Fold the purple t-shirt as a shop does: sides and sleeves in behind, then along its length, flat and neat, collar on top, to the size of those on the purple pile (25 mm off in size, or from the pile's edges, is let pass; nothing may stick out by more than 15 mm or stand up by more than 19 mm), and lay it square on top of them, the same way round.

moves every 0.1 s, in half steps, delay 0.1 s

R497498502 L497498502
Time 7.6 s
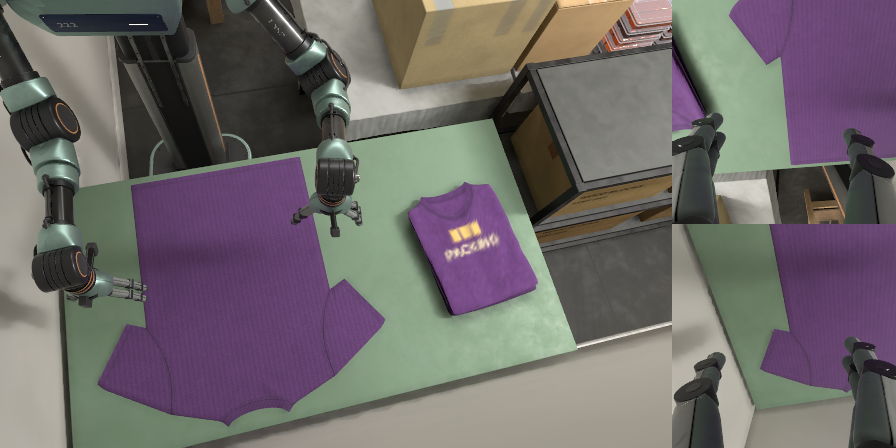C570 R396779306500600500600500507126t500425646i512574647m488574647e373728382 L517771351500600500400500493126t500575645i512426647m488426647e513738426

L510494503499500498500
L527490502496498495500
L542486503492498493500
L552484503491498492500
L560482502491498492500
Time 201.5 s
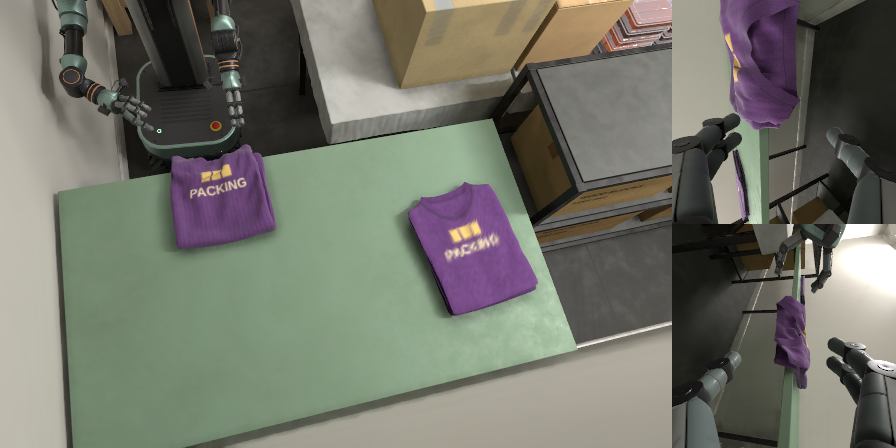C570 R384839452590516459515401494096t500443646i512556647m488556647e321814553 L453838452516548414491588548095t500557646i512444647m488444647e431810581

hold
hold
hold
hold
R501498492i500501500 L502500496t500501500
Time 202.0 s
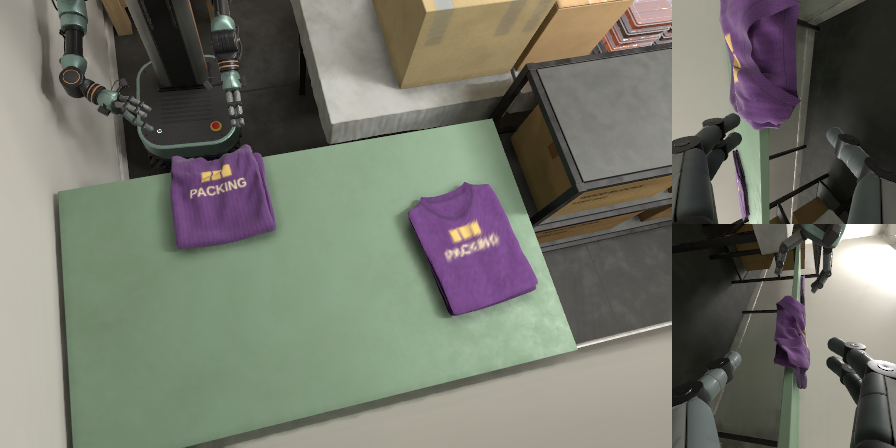C570 R384839452590516459515401494096t500443646i512556647m488556647e321814553 L452837452516548414491588547095t500557646i512444647m488444647e431810581

R502498483498498501500t500499500m500501500 L504500492i500499500m500499500
R503500478498496501500 L503502488499498498500
R505502476498496501500i500502500m500502500 L505504486t500501500i500498500m500498500
R506500475497494500500t500499500 L506504485498498501500
R508500474t500498500 L507502482498498501500t500502500
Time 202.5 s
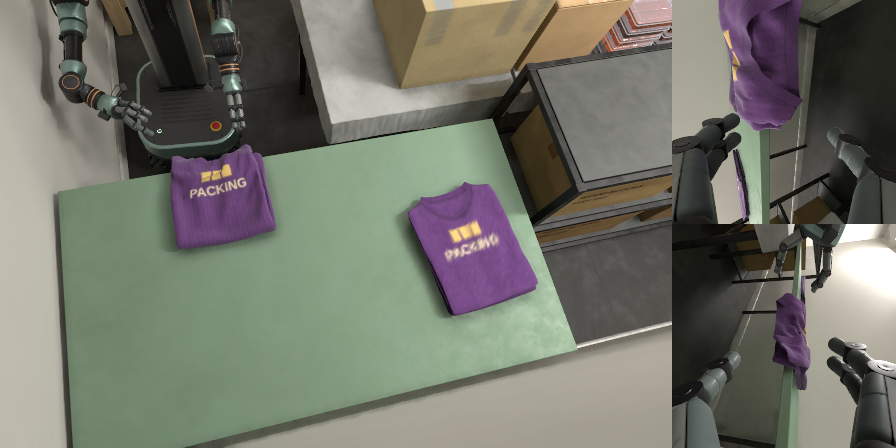C570 R385839447591516461515401495098t500442646i512557647m488557647e321816546 L453838449518548414491588547097t500558646i512443647m488443647e432812578

R508500471498494501500 L507502482t500501500
R510500470498494501500t500498500i500502500m500502500 L507504482499498498500t500502500i500499500m500499500
R511500469497494502500 L507504480497496500500
R514500469496494501500t500498500i500502500 L507502480i500498500m500498500
R516500468496494501500t500499500 L507502480497498500500
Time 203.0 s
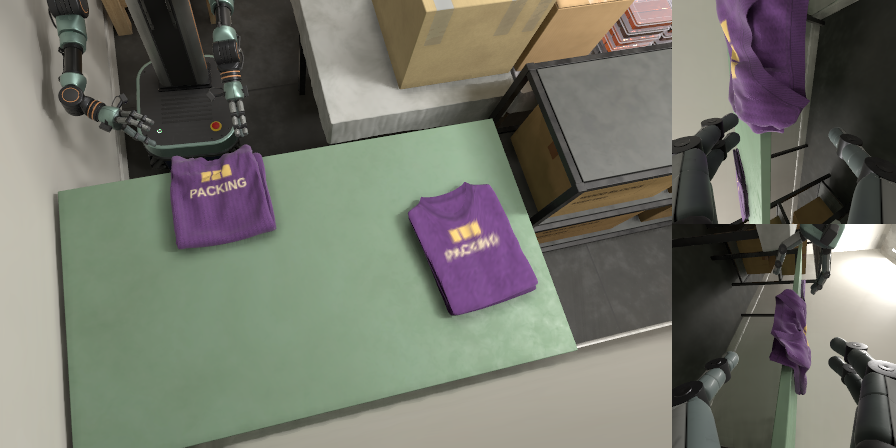C570 R387840440593516466516401498101t500440646i512559647m488559647e322816537 L455840444519547414490589545100t500560646i512442647m488442647e432813573

R516500468496492501500t500498500i500502500m500502500 L509502478499498498500t500501500i500498500m500498500
R517500470497492502500t500499500 L507502477499496498500
R516498468495492504500 L506500478497496500500t500502500i500498500m500498500
R519498468494492502500 L506500478
R520500470494492502500 L507500477497498500500
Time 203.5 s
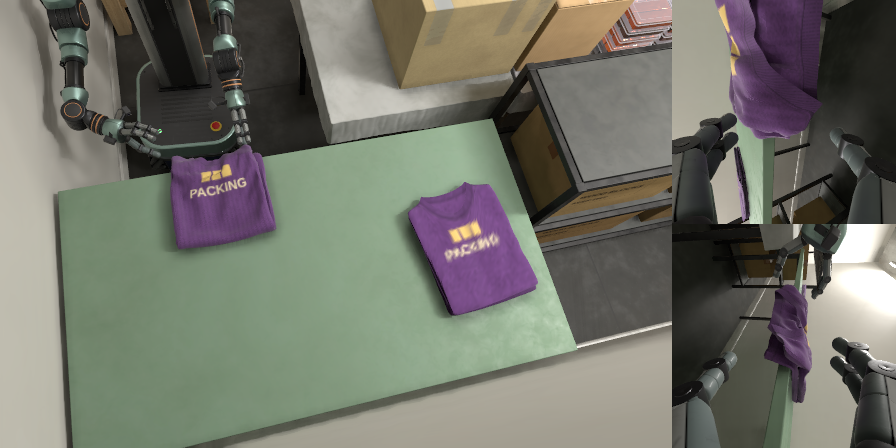C570 R392840430595516472518402504105t500438646i512561647m488561647e325815522 L457841437522545413489589543104t500561646i512440647m488440647e433815566

R524500472494490502500 L507500477497496500500
R527498472494490502500 L507498477497496500500
R528498474493490500500 L507496477497496500500
R529498475493492500500 L507498477
R530498477494492502500 L506498478499496498500
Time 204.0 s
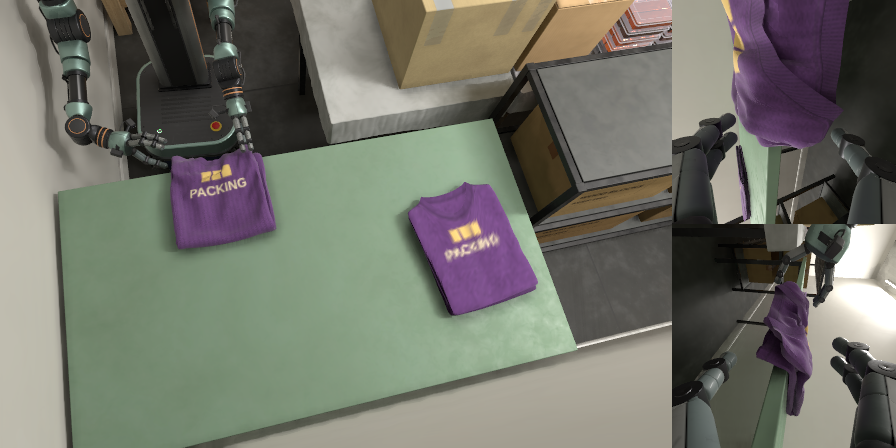C570 R399840422597515480518402511105t500438646i512561647m488561647e329812509 L460841431525543413488590541105t500562646i512439647m488439647e434816560

R530500483495492504500 L504498479499496498500
R529498485496494501500 L504496479497496500500
R526498488496496501500 L505498481497498500500
R527498489496496501500 L505496481497498500500
R526498491498496501500 L505496484497498500500
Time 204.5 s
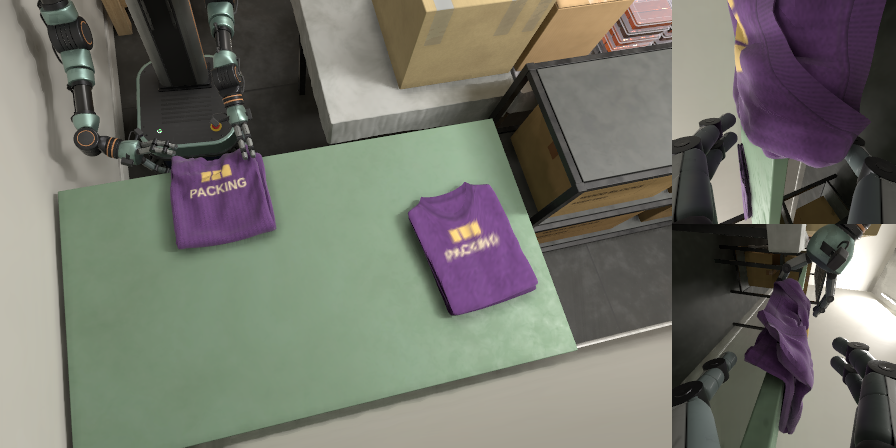C570 R407840418598515485518403516105t500438646i512561647m488561647e334808500 L461841425527541413488591539105t500562646i512439647m488439647e434816554

R527496492498496501500 L504496485497498500500
R524496495498496501500 L502496486499498498500
R522496496 L502498486499496498500
R519498498498498501500 L502496489
L501498494
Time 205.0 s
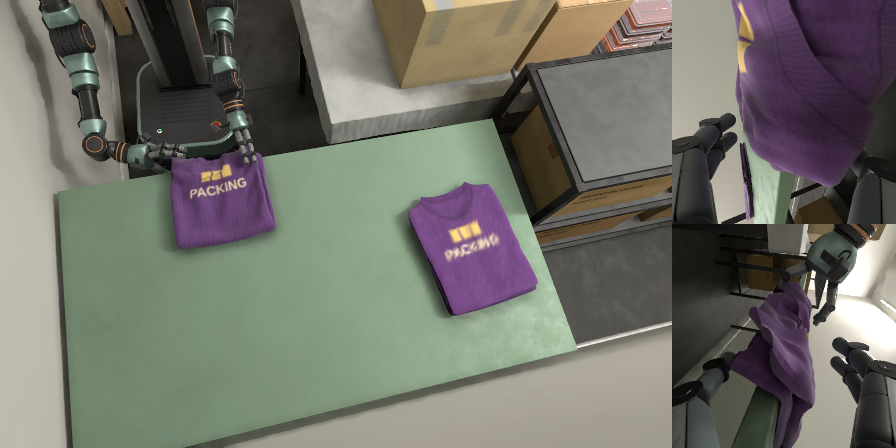C570 R413840416598516488518403518105t500438646i512561647m488561647e337805496 L462840421530540413487592537105t500562646i512439647m488439647e433816550

hold
R500498503
L500496503
hold
Rt500502500i500498500m500498500 Lt500498500i500502500m500502500
R500492497t500505500m500499500 L500494500t500495500i500501500m500501500
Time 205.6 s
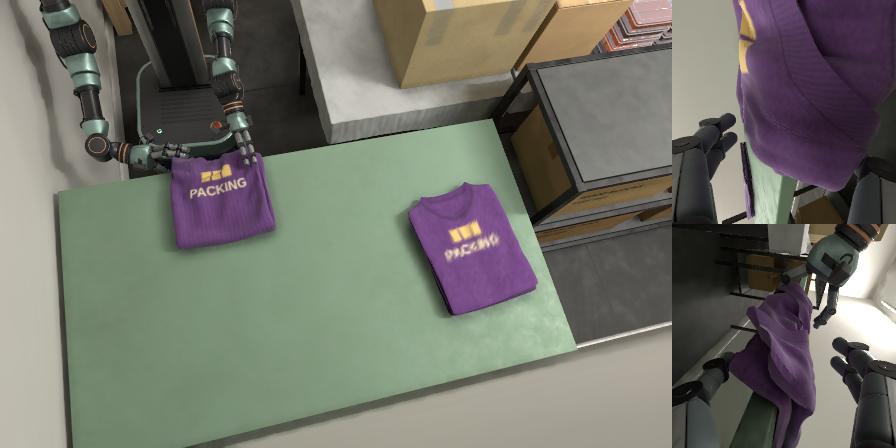C570 R414840416598516488518403519105t500438646i512561647m488561647e338804495 L462840420530539413487592537105t500562646i512439647m488439647e433816549

R501488494499498498500t500504500m500498500 L500490497500498500500t500496500i500502500m500502500
R501486494t500502500m500500499 L500488497t500498500i500500499m500500499
R499488496500498500500t500504500i500497500m500497500 L499488498498498501500t500496500i500503500m500503500
R498490501t500502500i500496500m500496500 L498488501t500498500i500504500m500504500
R497490502501496502500t500503500m500495500 L499490506500498500500t500501500i500501500m500501500
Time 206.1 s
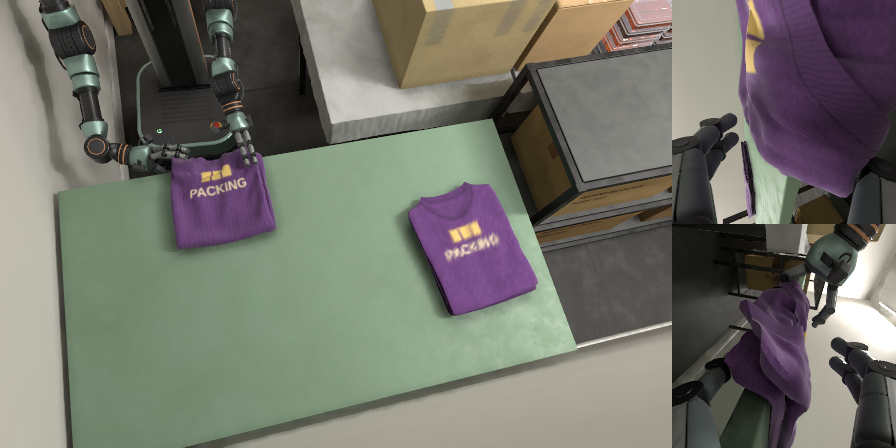C570 R415838414598516489518403519098t500443646i512558647m488558647e338803493 L463838419531539413486592537098t500557646i512442647m488442647e433816549

R496490505503496500500t500502500i500496500m500496500 L497492510t500497500i500504500m500504500
R495492506506496501500i500496500m500496500 L497492512500498500500t500498500i500504500m500504500
R494494509506496501500t500502500i500496500m500495500 L495492514t500497500
R496494508506496501500t500503500i500496500 L495494514499498498500t500498500i500505500m500505500
R498492507506496501500t500503500i500496500m500495500 L497494512499498498500t500497500i500504500m500505500
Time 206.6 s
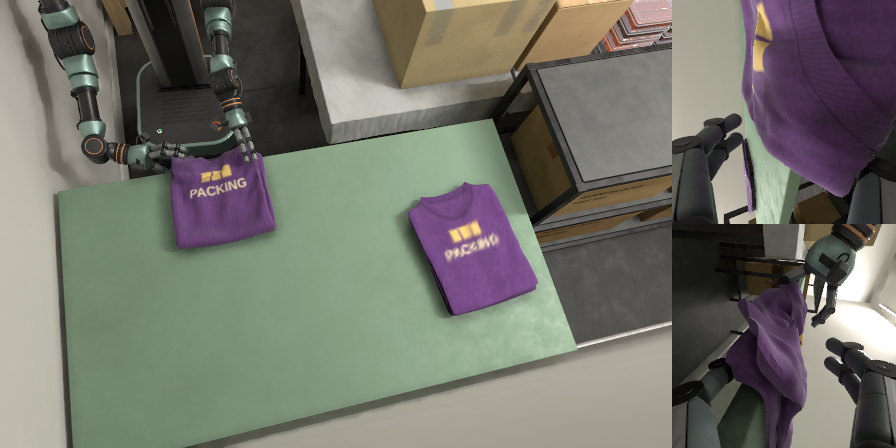C570 R414837415598517493518403516089t500446646i512552647m488552647e337803493 L462837422532539414486592537091t500555646i512447647m488447647e431816551

R498492504506496501500t500503500i500496500m500495500 L497494510t500493500i500505500
R497492502506496501500t500503500i500496500 L498494507500498500500t500497500i500505500m500505500
R497494502507496502500t500503500i500496500m500495500 L498494507t500494500i500505500m500505500
R497494502507496502500t500503500i500495500 L496494508497498500500t500499500i500505500m500505500
R497494502506498501500t500504500i500495500m500495500 L496496508t500494500i500505500m500505500
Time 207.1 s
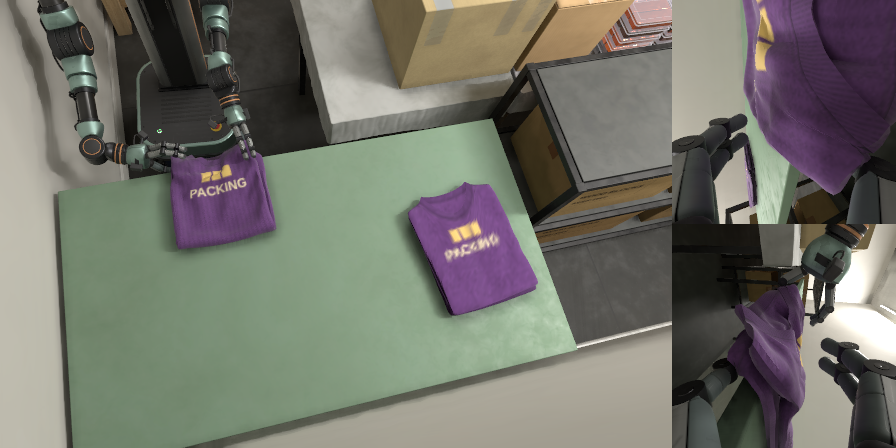C570 R413835416598518498519402511079t500450645i512547647m488545647e337802491 L462836423534539414486592536078t500549646i512454647m488454647e429816552

R496494501506498501500t500504500i500495500 L498496507t500498500i500505500m500505500
R496496501506498501500t500508500i500495500m500495500 L499494506t500493500i500505500m500505500
R498496501506498501500t500503500i500495500 L499496506499498498500t500498500i500504500m500504500
R498496501506498501500t500507500i500495500m500495500 L499496506t500494500i500505500m500505500
R498494501504498502500i500496500 L496496505
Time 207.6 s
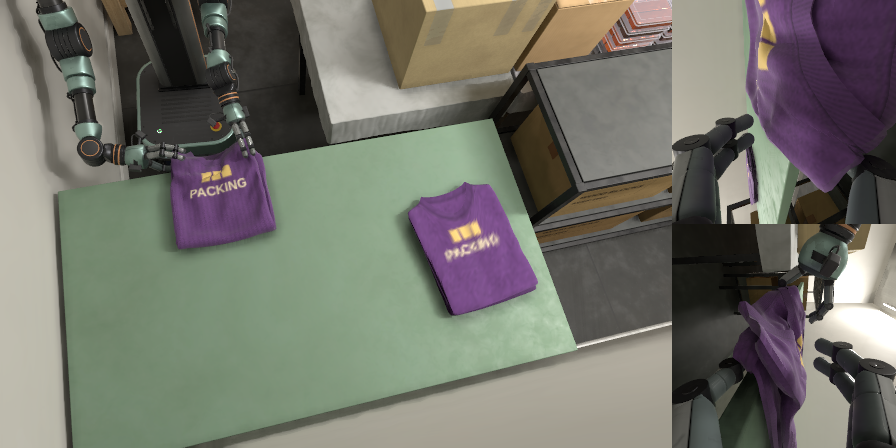C570 R413835416598519501519402506066t500456645i512540647m488540647e337801490 L461835425535537414486593535066t500544646i512460647m488460647e428816554

R497496502504498502500i500495500m500495500 L496496505t500495500i500505500m500505500
R498496501504498502500t500505500 L499498506500498500500t500495500
R498496501506500501500t500502500i500499500m500499500 L499498506t500495500i500505500m500505500
R498498501t500506499i500496499m500496499 Lt500495500
R497500502503498500500t500505500i500495500m500495500 L498498504t500498500i500502500m500502500
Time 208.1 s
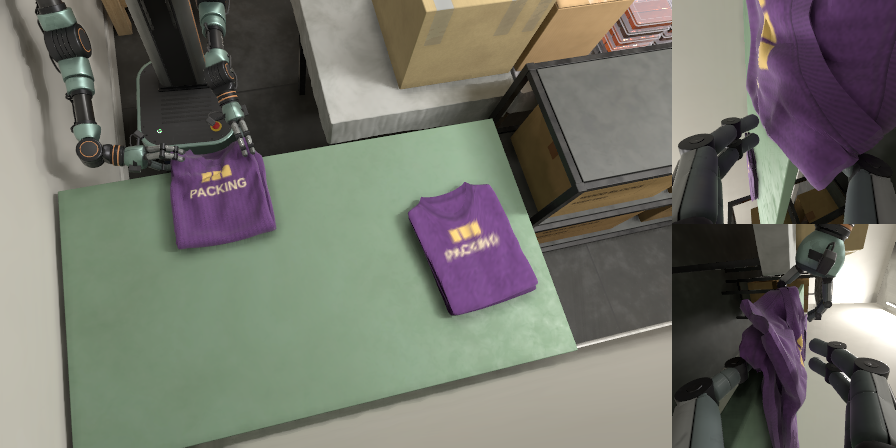C570 R412834416598520503520402502056t500462646i512535647m488535647e337800489 L461835426536537415486593535055t500537646i512465647m488465647e427816554

Rt500505500i500495500m500495500 L498498504t500495499i500504499m500504499
Rt500504500i500495500m500495500 L498498504t500495500i500505500m500505500
R500498503t500505500i500496500m500496500 L499498506t500495500i500505500m500505500
R500500503t500502500i500498500m500498500 L499500506t500495500i500504500m500504500
R497500502t500506499i500496499m500496499 Lt500499500i500501500m500501500
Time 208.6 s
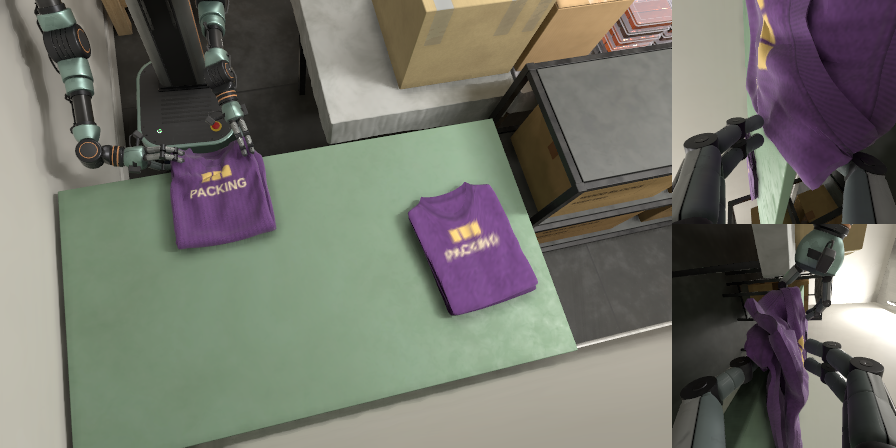C570 R412835416598521504521402501042t500469645i512529647m488529646e336800488 L461835427536537415486593535042t500531646i512471647m488471647e427816555

R498500501t500505500i500495500m500495500 L498502504t500496499i500503499m500503499
R498500501 Lt500497500i500503500m500503500
R498500501t500504501i500496501m500496501 L498502504i500501500m500501500
R497502502t500504500i500496500m500496500 Lt500495499i500503500m500503500
Rt500502500i500498500m500498500 L498502504t500492498i500506499m500506499
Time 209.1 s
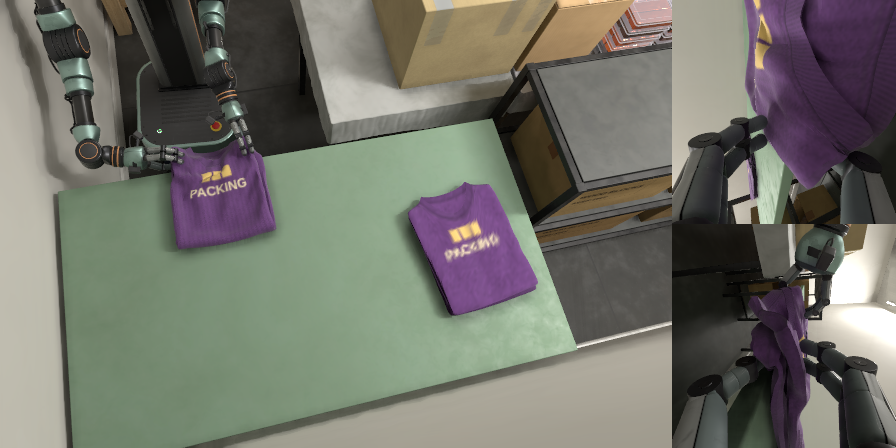C570 R412835416598521504521402501032t500474645i512524647m488524647e336799488 L461836427536537415486593535035t500527645i512474646m488474646e426816555

R498502501t500506499i500495499m500495499 L498502504t500492498i500507499m500507499
R498502501t500509497i500493498m500493498 L498502504t500493499i500506499m500506499
Ri500493498 Lt500495499i500505499m500505499
Rt500507498i500494499m500494499 Lt500495499i500505499m500505499
Rm500496499
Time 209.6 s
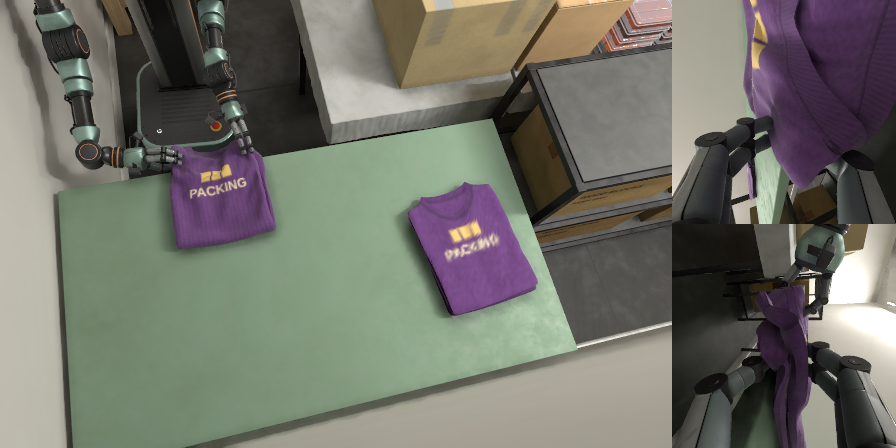C570 R411836416598521504520402501017t500483643i512517645m488517645e336799487 L460836427536537415486593535019t500517643i512481645m488481645e426816556

Rt500503500i500497500 Lt500496500i500504500m500504500
R500500503t500504499i500497499m500496499 L500498503t500497500
Lt500497500i500503500m500503500
Ri500497499 Lt500497499i500504499m500504499
Lt500497499
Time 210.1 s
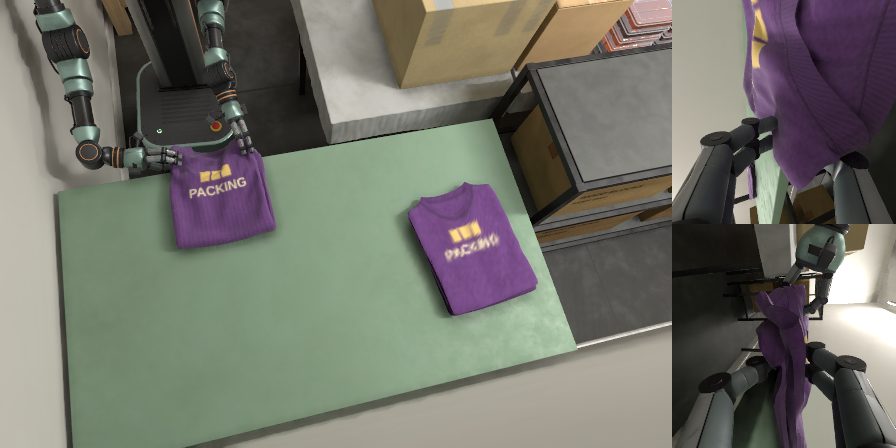C570 R411837416598521504521402501010t500486643i512513645m488514645e336799487 L460837428536537415486593535008t500512643i512487645m488487645e426816556

Rm500497500 Lt500497499i500504499
Lm500502500
Rt500504499 Lm500502500
Rm500496499 Lt500498500
Ri500497500 Lm500502500
Rt500504499 Lt500497500i500503500m500502500
Lm500503499
Rt500505499m500496499 Lt500497499i500504499
Ri500496499 Lt500496499m500504499
Rm500495499 Li500504499
Rt500505498
Ri500496499 Li500505499m500504499
Rt500506498m500495498
R498496504 Lt500496499m500505499
Lt500495498i500505498
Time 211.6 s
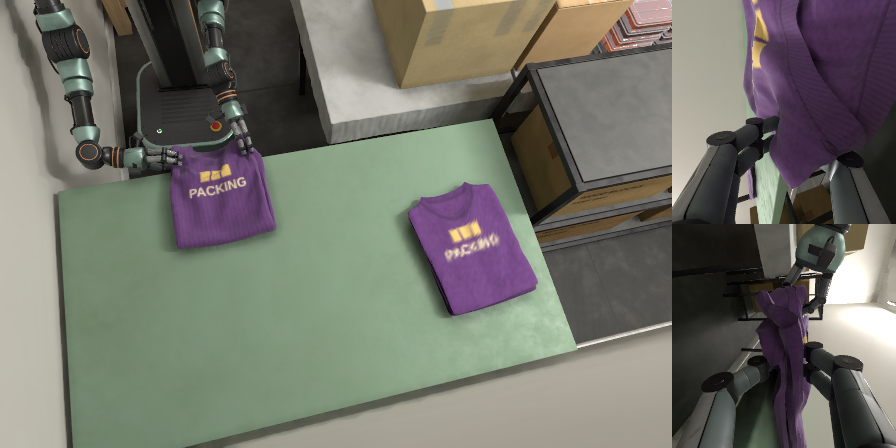C570 R411837416598521504521402501008t500487644i512512646m488513646e336799487 L460836428536537415486593535004t500510644i512489646m488489646e426816556

Ri500495499 L500498503
Li500506498m500505498
hold
Rm500494498
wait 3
R500490503504502502500 L501490502
R500482503508502501500 L500482500501500502500
R500476503510502500500 L500476500501502502500
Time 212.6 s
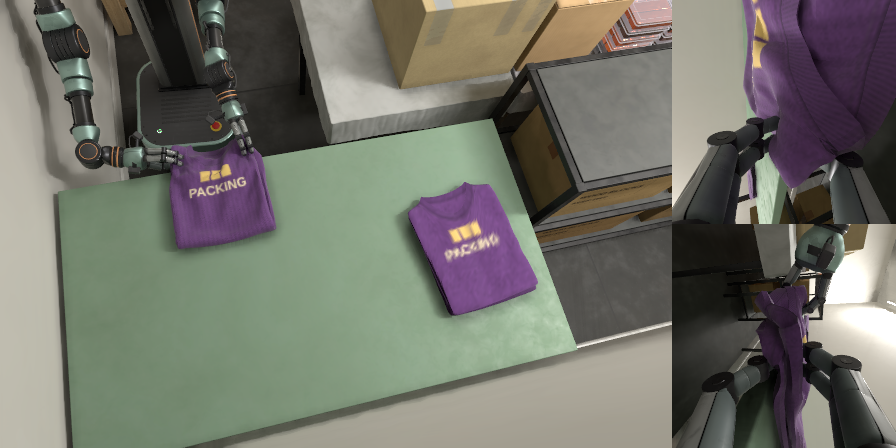C570 R411835416598521503521402499008t500487644i512512646m488512646e336800488 L460835428536537415486593535003t500510644i512489646m488490646e426816556

R500474500510502500500 L500474500503502500500
R500470500513502500500 L502468499503502500500
R500468500513504500500 L502466499501502502500
R500466497513504500500 L502464496501504502500
R501464494514504499500 L501464494503504500500
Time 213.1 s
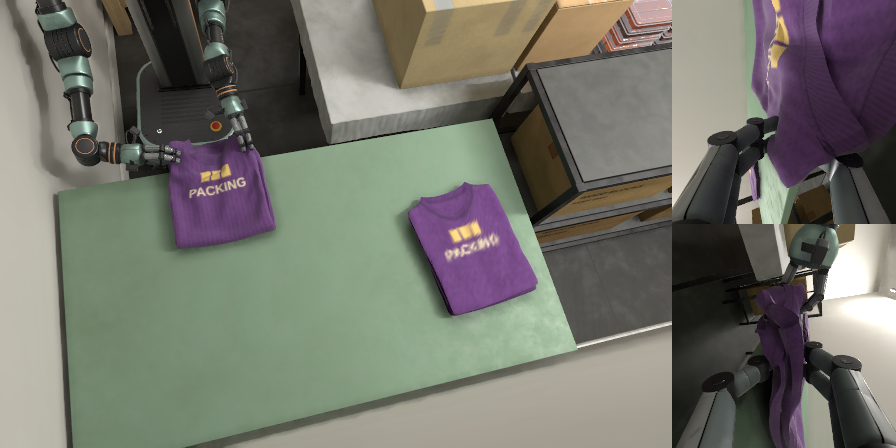C570 R411829416598521503521403488008t500487644i512512646m488512646e336801490 L461828427534540415485592537003t500510644i512490646m488490646e428816554

R501464492514504499500 L501464492503502500500
R503464490513504500500 L503464490503502500500
R503464490513504500500 L503464488503502500500
R502466489513506500500 L505466486503502500500
R503470488512506499500 L505468486501502502500
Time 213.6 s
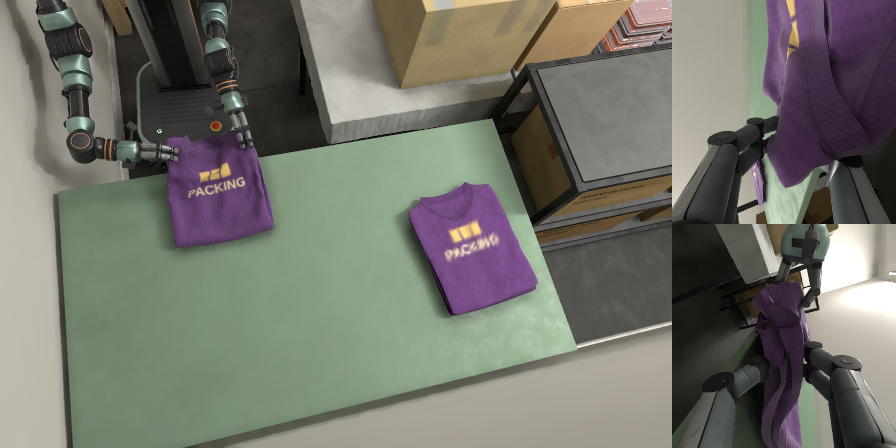C570 R412820413598521502521405475008t500487644i512512646m488512646e337800489 L461820424532542415486591540003t500510644i512490646m488490646e430816548

R503470488512504499500 L503470488501504502500
R503474490510504500500 L503476488
R501478492507504500500 L503480490
R500486497 L502486496501500502500
R500494500
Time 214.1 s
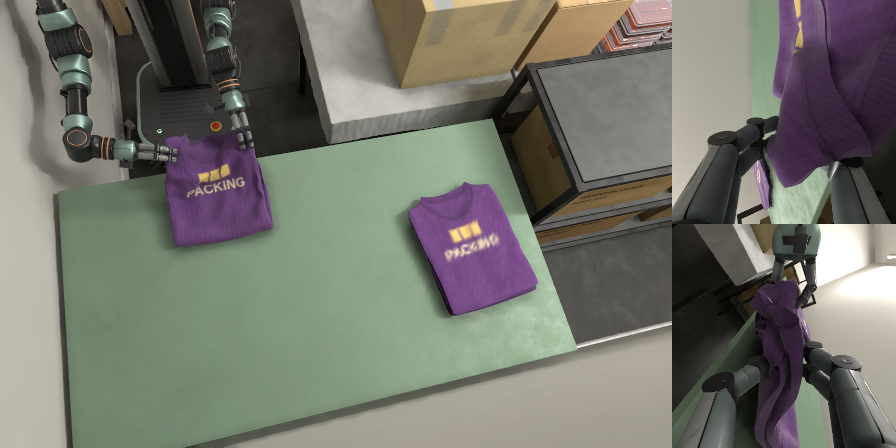C570 R413814409598520500519408466008t500487644i512512646m488512646e338799487 L462814420529543415486590541003t500510644i512490646m488490646e433816544

L498496501500500500500
hold
hold
hold
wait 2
R500488497504502502500 L500490497500502500500
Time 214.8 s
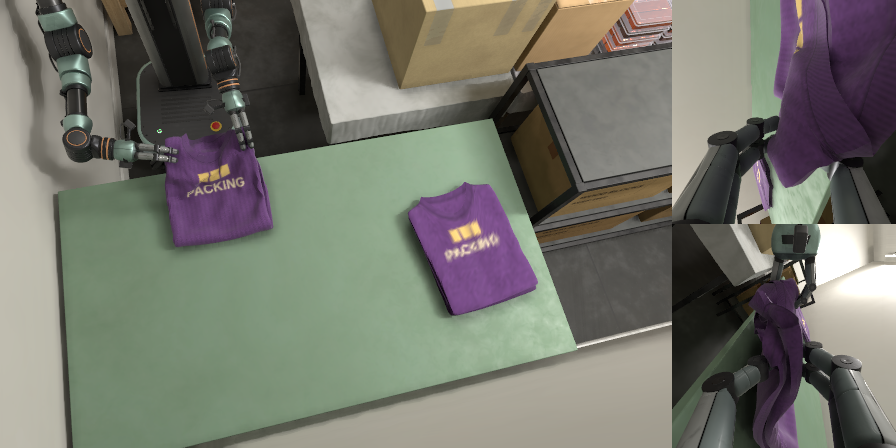C570 R413813409598520500519408466008t500487644i512512646m488512646e338798487 L462813420529544415485590541003t500510644i512490646m488490646e433816543

R501478492507502502500 L501480492
R502472489508502501500 L503472488502502499500
R503470488508504501500 L505470486
R502466486510506500500 L505466486500504500500
R504464485510506500500 L505464486501504502500
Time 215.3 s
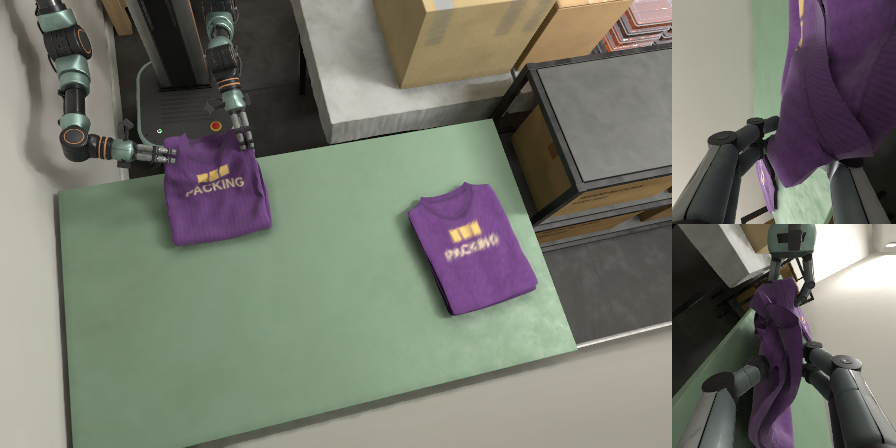C570 R414807406598522499519411458007t500487644i512512646m488512646e339796484 L463807417528545415487590542003t500510644i512490646m488490646e436815538

R504460485510504500500 L505460484501504502500
R505460486510504500500 L504460482500504500500
R502458486510506500500 L504458482500504500500
R502456486512508499500 L504456482500504500500
R502454486513508500500 L504454482500504500500
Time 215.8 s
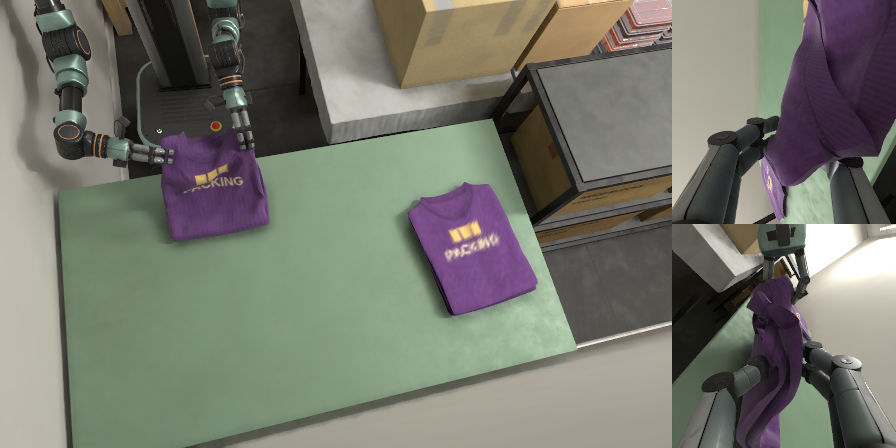C570 R415797401598522496516416448007t500487644i512512646m488512646e340793481 L465797411524545414488589544003t500510644i512490646m488490646e441813528

R502452486511506502500 L503454480500506500500
R499448486510508500500 L501450479500506500500
R499450488510508500500i500495498 L500448480500506500500
R499446488510508500500 L501444482499506498500
R499442488508508501500 L501442482497506500500
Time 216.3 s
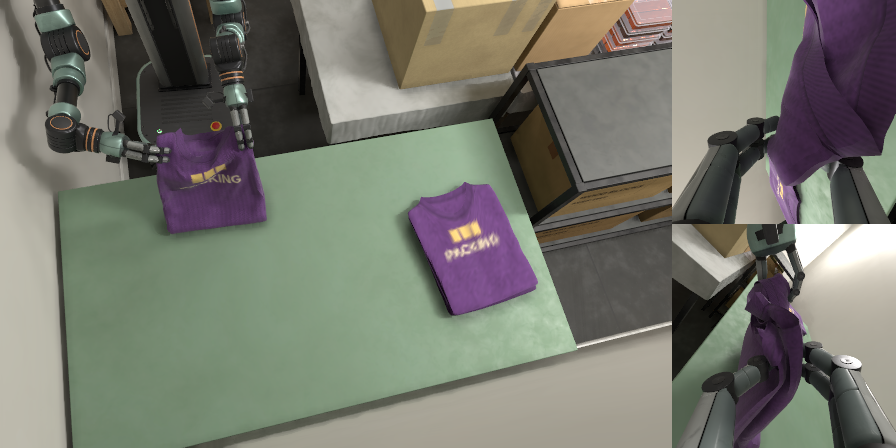C570 R415786397597523492514421440007t500487644i512511646m488512646e341790478 L465786406520546413490589544003t500510644i512490646m488490646e445810519

R499440488507510500500 L500440483497506500500
R497438490509510498500t500507498 L500440483496508498500
R497442490509512498500 L498440481494508499500
R496446491507512500500 L500446480494508499500
R497452492506512501500 L499450478496508501500
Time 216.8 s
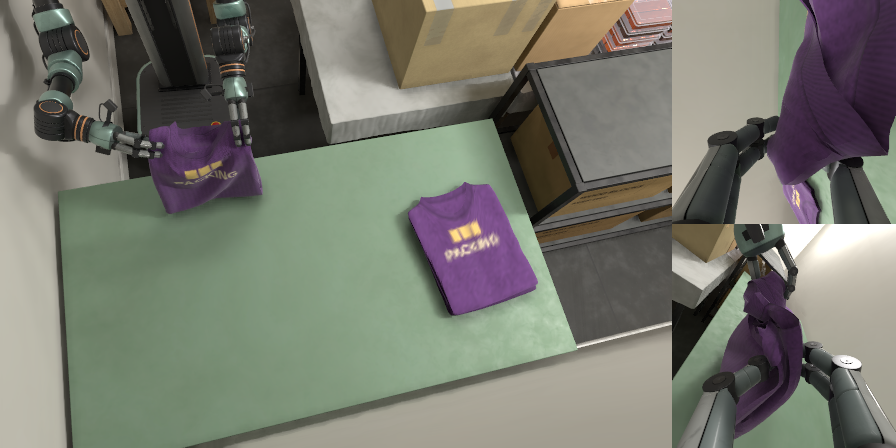C570 R415770393596524484507427432007t500487645i512511646m488512646e342785475 L465770400514542410494591542003t500510644i512490646m488490646e451802507

R497456492504512499500t500507497 L497456477496508501500
R494462492503512500500 L495462474494510499500
R490466493503512500500 L493466470494510499500
R488468494503514500500 L488470471496510501500
R485470494502514499500 L481470469494510499500
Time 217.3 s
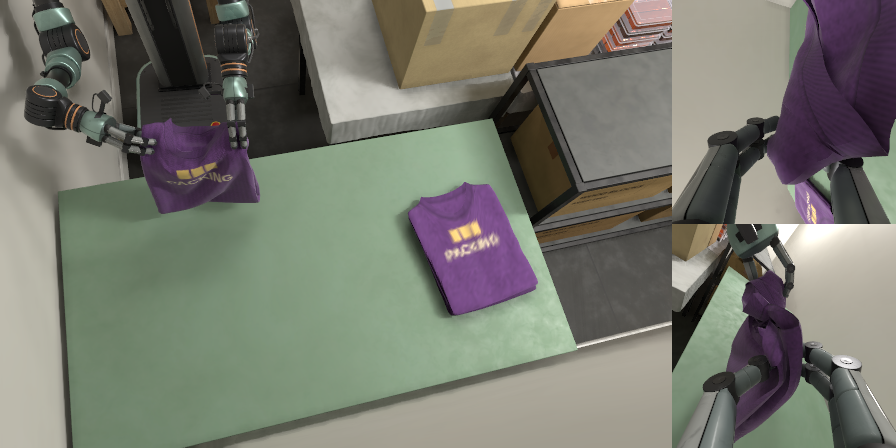C570 R413760390593525474499429430007t500488645i512511646m488512646e344784474 L464760392507539408497592539003t500510644i512490646m488490646e454796500

R481472495502514499500 L477470467494510499500
R477474493503514500500 L476472465494510499500
R475476494503514500500 L475476467496512501500
R475476494502514499500 L472478466496512501500
R475480497502514499500 L469480466494510499500
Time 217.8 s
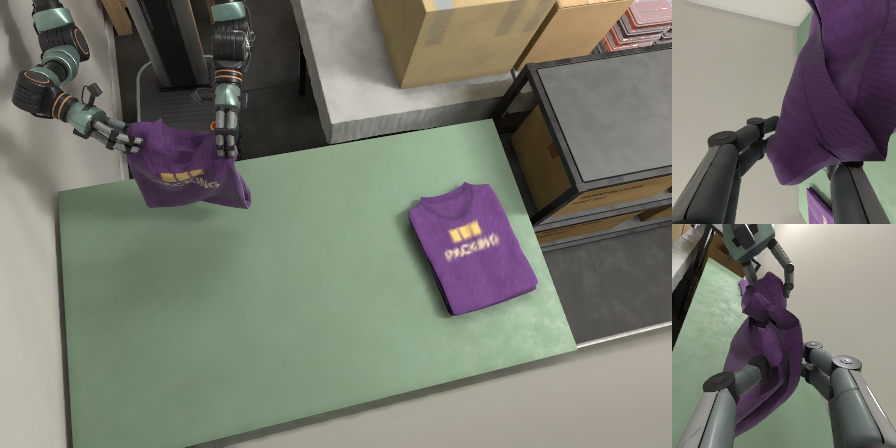C570 R408754388589525463490431429007t500488645i512511646m488512646e343784474 L457754382497535406500594535003t500510644i512490646m488490646e451790493

R474480495500514500500 L466480465494510499500
R472484496500514500500 L465482467494510499500
R472486496500514500500 L467484467494510499500
R473488498502512499500 L467490467496510501500
R475488497502512499500 L469490469496510501500
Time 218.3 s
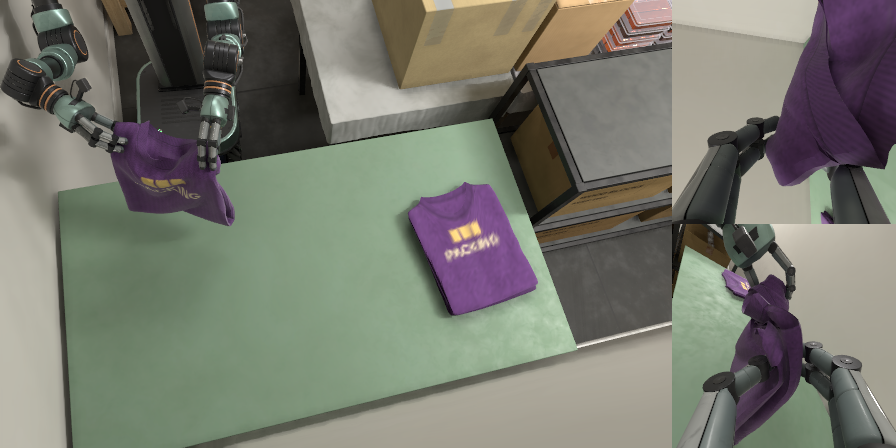C570 R401751386585525453482431430007t500488645i512511646m488512646e342786475 L449751374490531406503595531003t500510644i512490646m488490646e447786488

R475492497500512500500 L470492470496510501500
R476494498500512500500 L471492472496510501500
R479496499500510500500 L475496477496508501500
R483496500500508500500 L478496481496506501500
R488496501 L487498490497504500500
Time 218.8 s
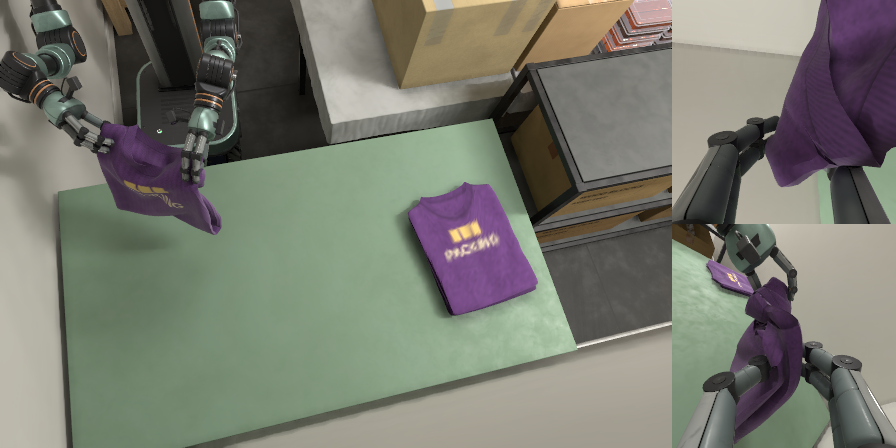C570 R395750384579526445474432432007t500488645i512512646m488512646e340788476 L441750365481528406505596527003t500510644i512490646m488490646e444780484

R494496502500502500500
hold
L500496503
R501498504
hold
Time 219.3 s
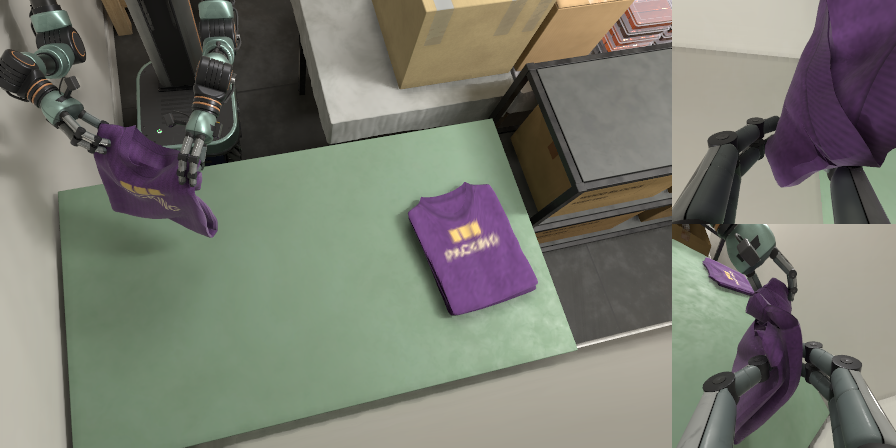C570 R394750384579526444474432432007t500488645i512512646m488512646e339788476 L441750364481527406506596527003t500510644i512490646m488490646e444780484

hold
hold
hold
hold
hold
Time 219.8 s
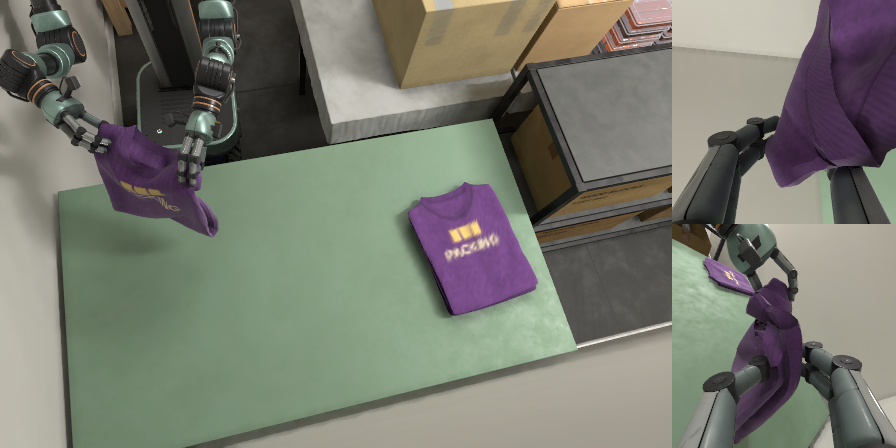C570 R394750384579526444474432432007t500488645i512512646m488512646e340788476 L441750364481527406506596527003t500510644i512490646m488490646e444780484

hold
hold
hold
hold
hold
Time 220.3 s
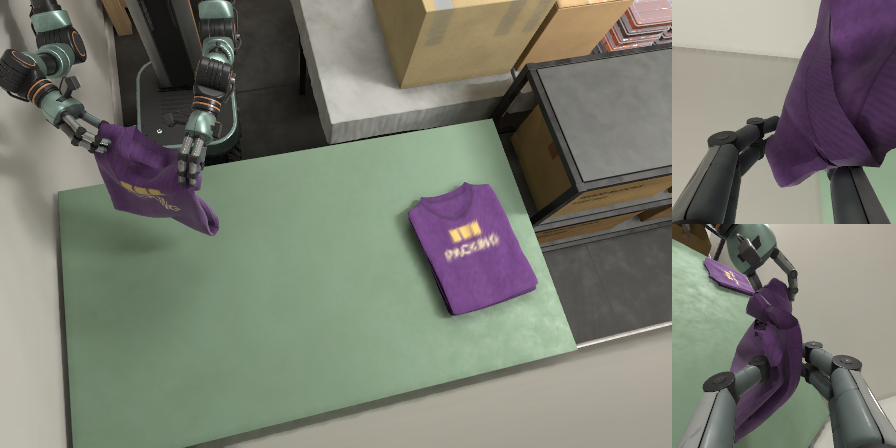C570 R394750384579526444474432432007t500488645i512512646m488512646e340788476 L441750364481527406506596527003t500510644i512490646m488490646e444780484

hold
hold
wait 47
B502500501
B506501505
B512502509
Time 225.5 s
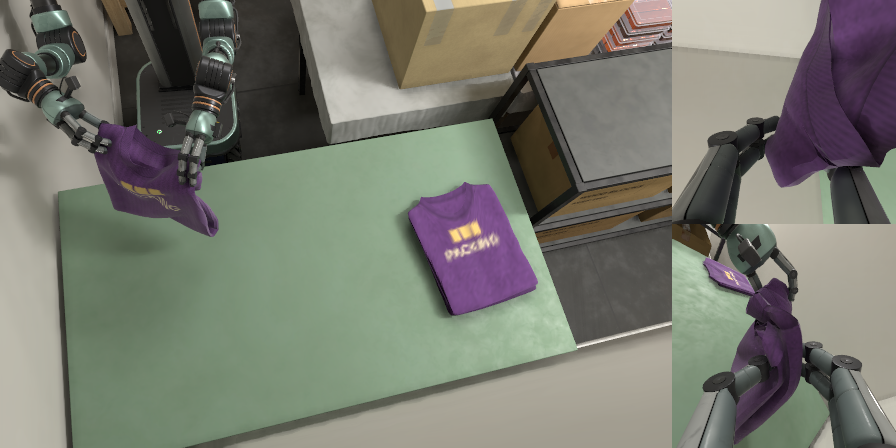C570 R395749384579525444474432432007t500488645i512512646m488512646e340788475 L442749364481527406506596527003t500510644i512490646m488490646e444780483

B518502513
B524503517
B530504522
B535505526
B539506530
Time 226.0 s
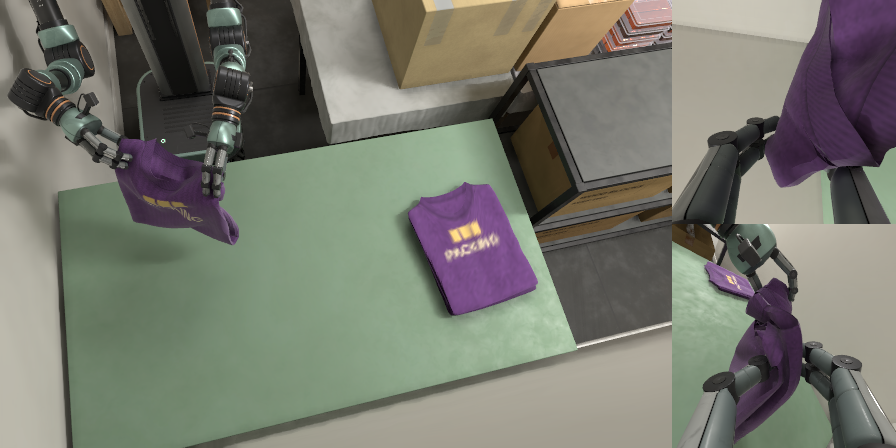C570 R411750373583526450479432430007t500488645i512512646m488512646e350788460 L459750356488527405504596527003t500510644i512490646m488490646e453780475

B544507534
B548507537
B552508540
B555508541
B558509543
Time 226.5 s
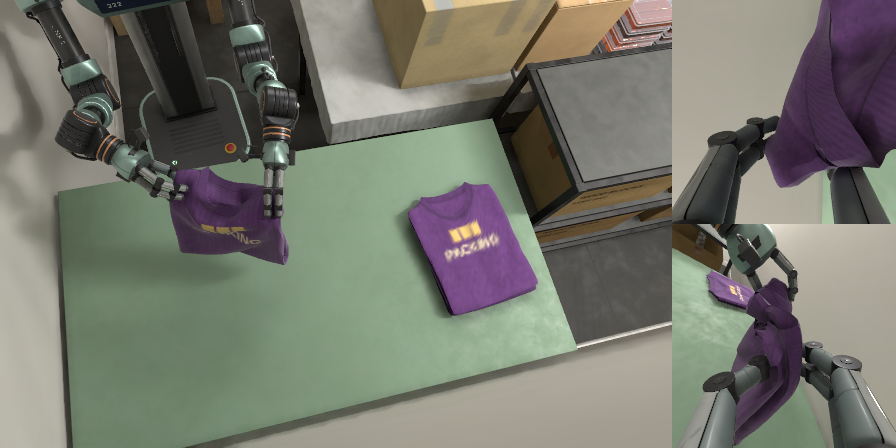C570 R445750354589526462489432428007t500488645i512511646m488512646e372788432 L495750344501527404500596527003t500510644i512490646m488489646e473780462

B560509545
B562510548
B563511549
B564511549
B565511549
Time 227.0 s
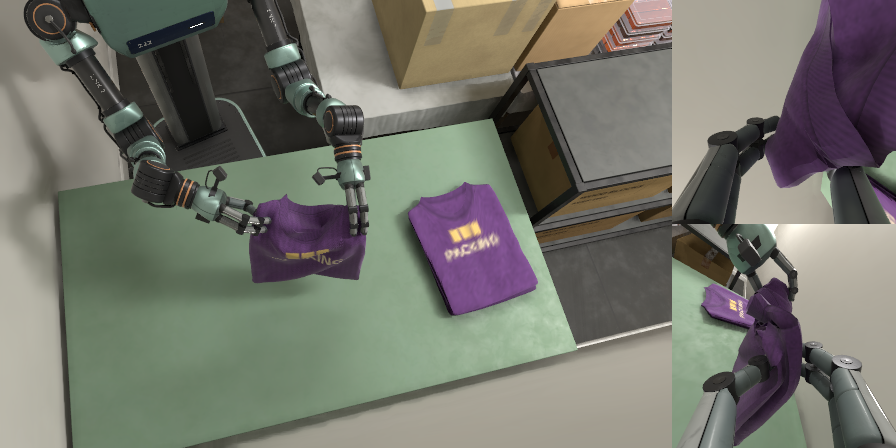C570 R486750339594526476500432427007t500488645i512511646m488512646e398788408 L537750337516527405496596527003t500510644i512490646m488489646e494780451

B565510549
B565510550
B562510547
B562510547
B560510545
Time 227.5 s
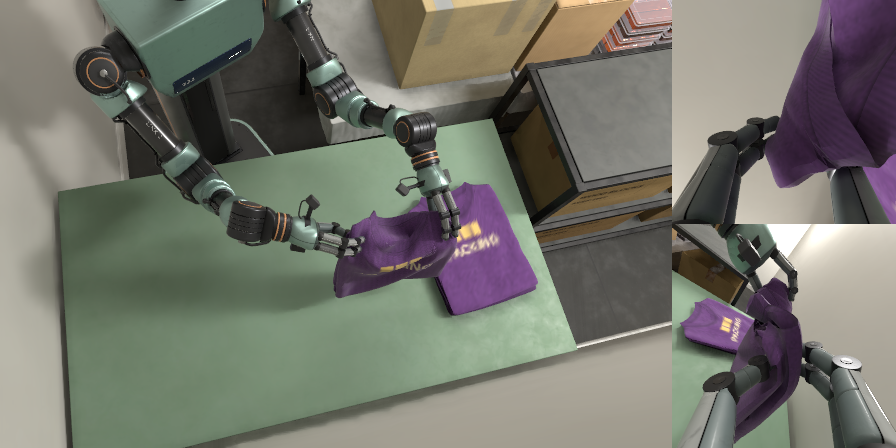C570 R540750330597526495514432428007t500487645i512511646m488512646e445788378 L590750338534527410490596526003t500510644i512490646m488489646e529780440

B557509543
B553508540
B549507537
B545507535
B541506532
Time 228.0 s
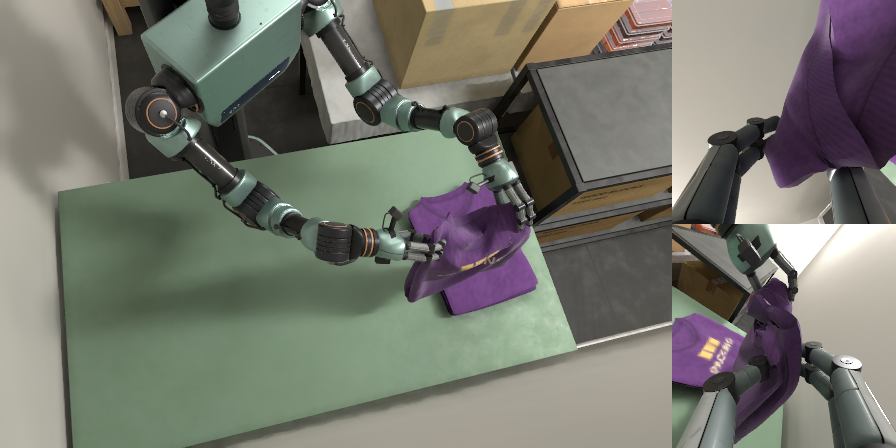C570 R577750330596526508524432431007t500487645i512511646m488512646e473788366 L626750344546527415487596524003t500510644i512490646m488489646e549780438

B537505528
B531504523
B527504520
B521503516
B514502511
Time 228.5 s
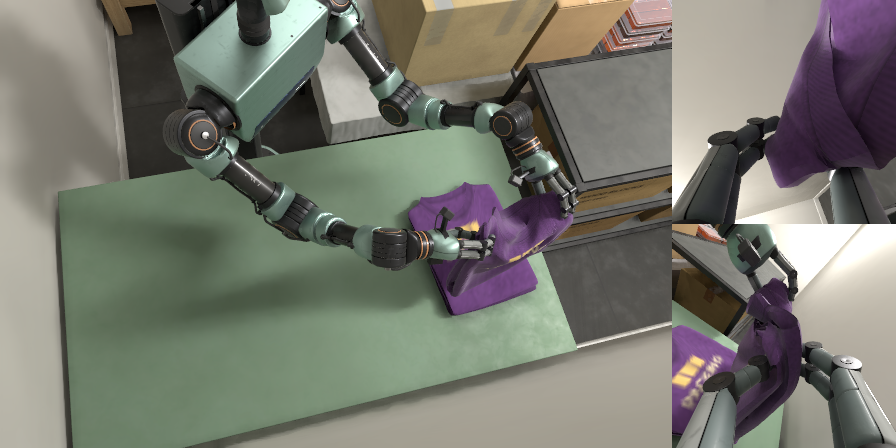C570 R604750333595526517530432433007t500487645i512511646m488511646e500788358 L651750352554528420485596523003t500510644i512490646m488489646e568780438

B509501507
hold
hold
hold
hold
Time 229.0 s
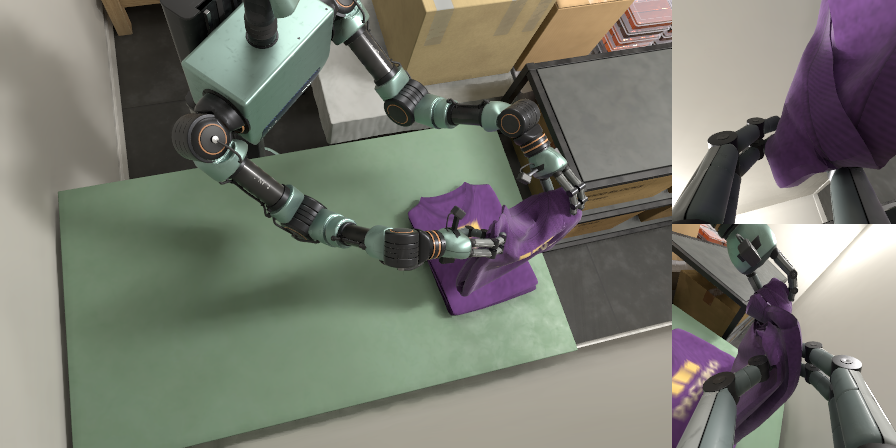C570 R607750334595526518531432434007t500487645i512511646m488511645e503788357 L654750353555527421485596523003t500510644i512490646m488489646e570780438

hold
hold
hold
hold
hold
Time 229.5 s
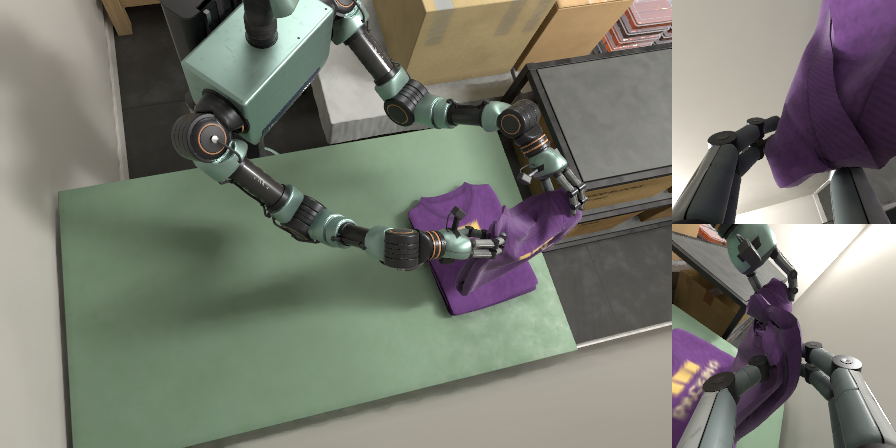C570 R607750333595526518531432434007t500487645i512511646m488511645e503788357 L654750353555527421485596523003t500510644i512490646m488489646e570780438

hold
hold
hold
hold
hold
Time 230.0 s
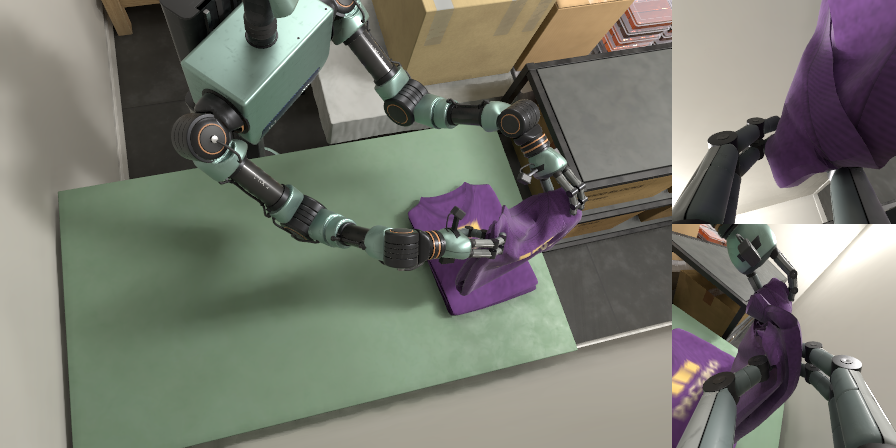C570 R607750333595526518531432434007t500487645i512511646m488511645e503788357 L654750353555527421485596523003t500510644i512490646m488489646e570780438

hold
hold
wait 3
R498498497 L498498497
R500498493 L500498493499500498500
R500498490 L500498487
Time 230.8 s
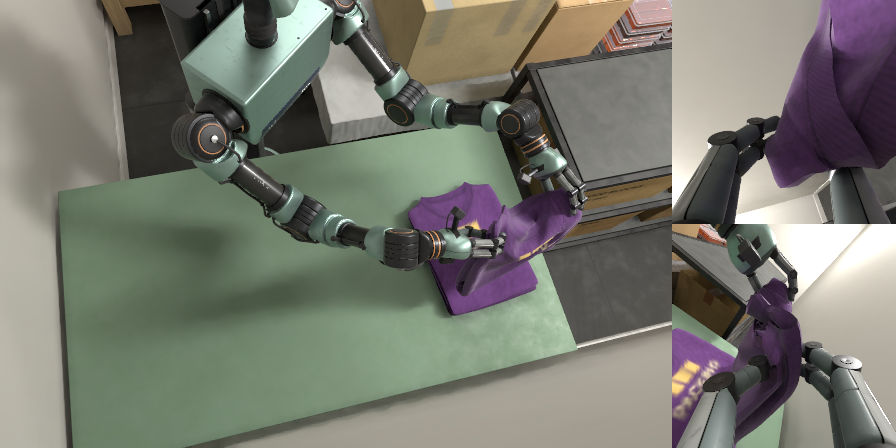C570 R607750333595526518531432434007t500487645i512511646m488511645e503787356 L654750352555527421485596523003t500510644i512490646m488489646e570780437

R500500487500502500500 L500498487496500498500
R500500487 L500500487
R500500487 L502500486498498497500
R502500486 L502500483498498497500
R501502484500502500500 L501502482496500498500
